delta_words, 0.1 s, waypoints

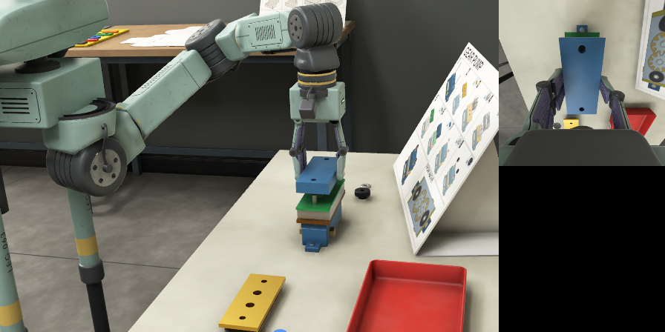R 93 428 1163, 0 100 0, 95 0 -31, 56. Base. Camera 1406, -2 34 94, 100 7 0

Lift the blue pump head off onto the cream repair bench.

R left 4 up 27 away 15 tipaway 0 close 10 B500500500
